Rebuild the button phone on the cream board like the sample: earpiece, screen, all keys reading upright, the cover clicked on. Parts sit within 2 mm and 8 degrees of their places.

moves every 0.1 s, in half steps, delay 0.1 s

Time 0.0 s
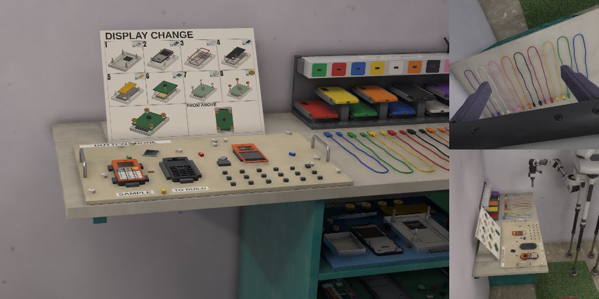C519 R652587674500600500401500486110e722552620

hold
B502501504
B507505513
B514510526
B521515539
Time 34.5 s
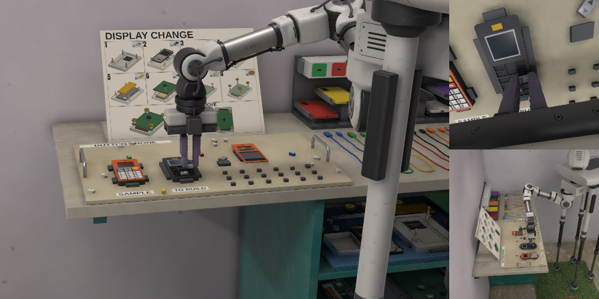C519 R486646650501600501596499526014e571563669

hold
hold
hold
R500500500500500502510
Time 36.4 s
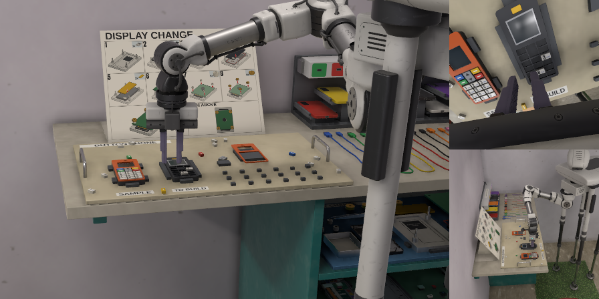C519 R474641643500600501600500505021e558560667

R393500436500554500500
R393500434500554502500
R402504440500550502500
R414506446500544502500
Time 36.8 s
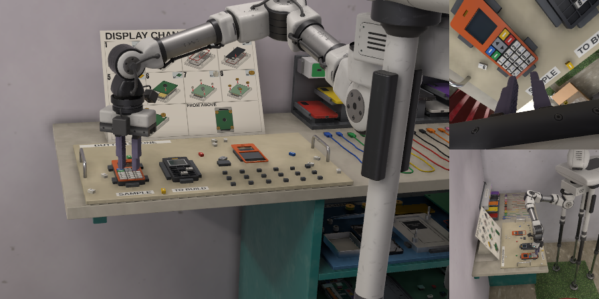C519 R451641629500600501594500466021e534561658

R436508461500534500500
R457506475500522500500
R481504490500510502500
R495502497
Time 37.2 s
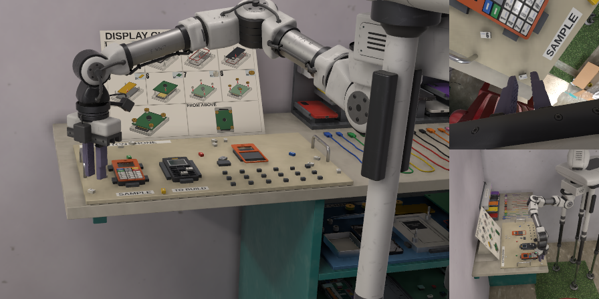C519 R437642620500600501583500444021e520564649

hold
R500500500500500500500
R498502500
R498512498500498500500
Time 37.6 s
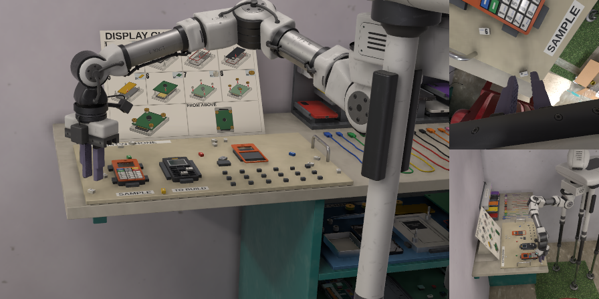C519 R436642620500600501582501443021e520564649

R497522497500494500500
R497528497500494500500
R497526497500496500500
R500520498
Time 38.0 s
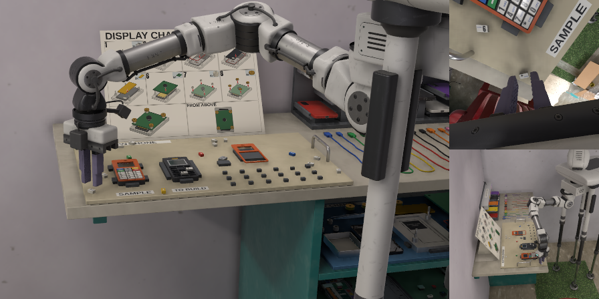C519 R436646619500600501583501445021e519566649

R500512500500498500500
R500506500
hold
hold
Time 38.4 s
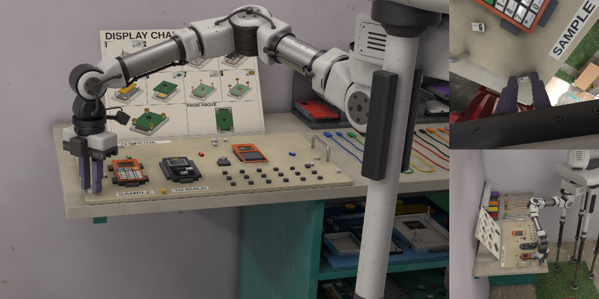C519 R436649619500600501584501446021e518568649

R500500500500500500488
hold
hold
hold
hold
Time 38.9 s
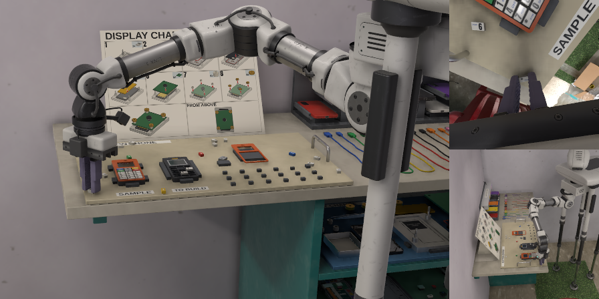C519 R435649619500600501584501446014e518568649

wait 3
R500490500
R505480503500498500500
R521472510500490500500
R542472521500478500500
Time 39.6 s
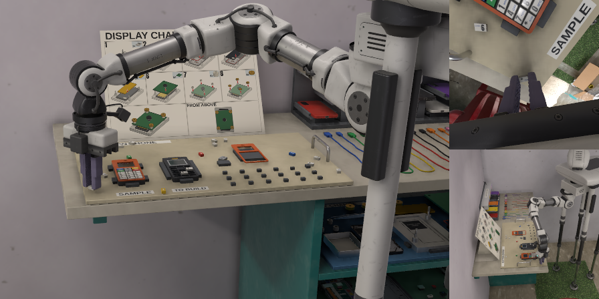C519 R436646619500600501585501447014e519567649

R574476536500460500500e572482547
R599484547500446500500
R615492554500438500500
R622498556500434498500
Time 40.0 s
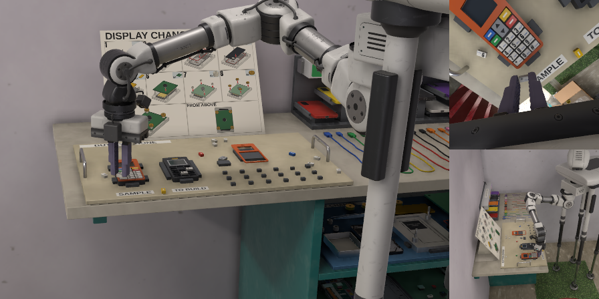C519 R453642627499600501597501476014e533563658

R615504554500438498500
R601508547500444498500
R576512534500458498500
R548512522500474498500
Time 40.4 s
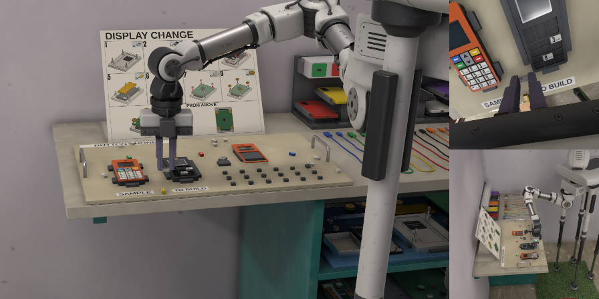C519 R477644639500600501598500521014e560561667

R523508511500488500500
R507504505500496500500
hold
hold
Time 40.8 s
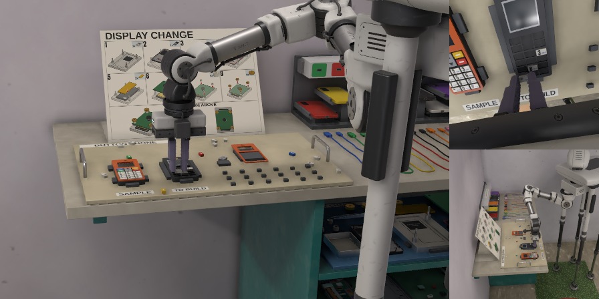C519 R480645640500600501596500527014e563561668

R500506498
R500510498
R500512500
R500510500
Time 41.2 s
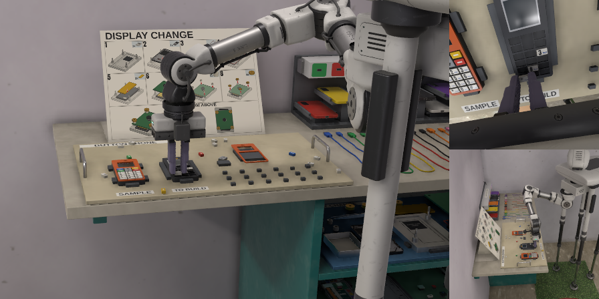C519 R480646640500600501596500527014e563562668

hold
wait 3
R500500500500500500510
R500500500500500500507
hold
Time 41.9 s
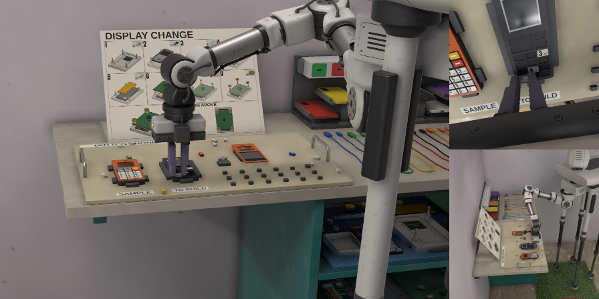C519 R480647640500600501596500527014e562563668

hold
hold
hold
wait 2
R500490500
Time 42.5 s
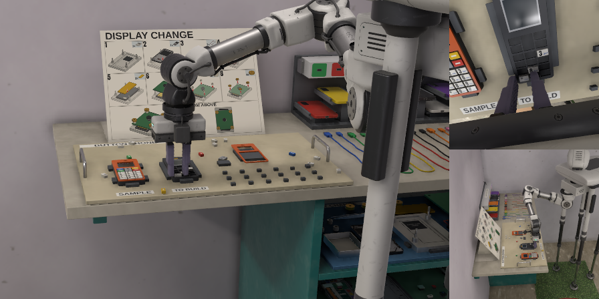C519 R480647640500600501596500527021e562563668

R503480503
R517476512500506500500
R536478524500516500500
R561482541500526500500
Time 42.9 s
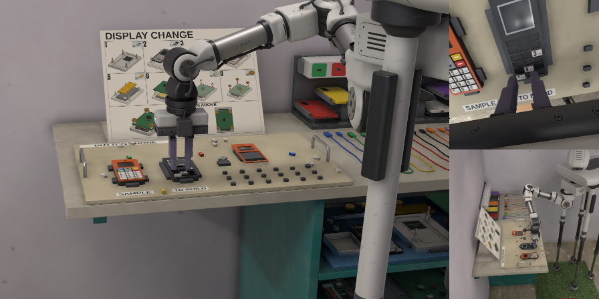C519 R483643642500600501597500524021e565561668

R580488555500534500500e600506506
R593494565500540500500e614524505
R598498570500544500500e616516494
R600500569500544500500
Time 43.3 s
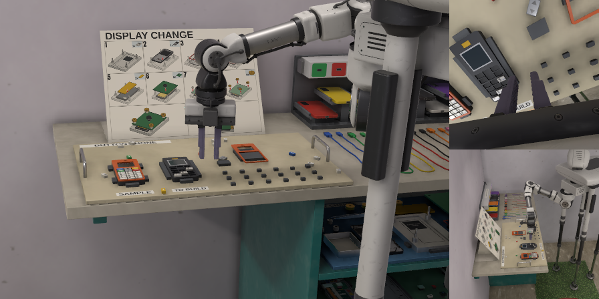C519 R500641654500600501600500498021e584561669

R600500569500544500500
R600500569500544498500
R601500571500544498500
R601500571500544500500
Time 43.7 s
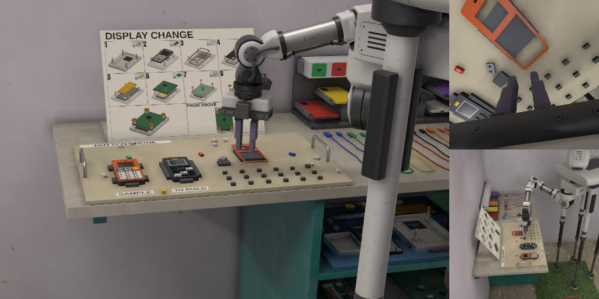C519 R521641668500600501594500466021e606560663

R598502570500542500500
R590504563500540498500
R580506555500536498500
R561506541500526500500
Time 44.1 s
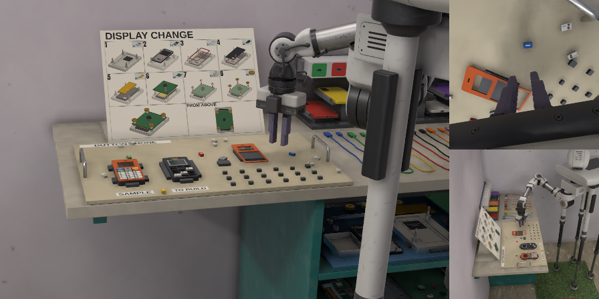C519 R541641682501600500580500440021e623559655

R539506528502516500500
R518506514
R505502505500502500500
hold
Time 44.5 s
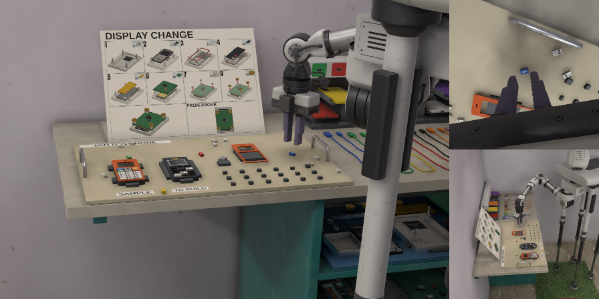C519 R549643687501600501573500432021e628559651

hold
R500512500
R500524500500502500500e499518506
R500530498
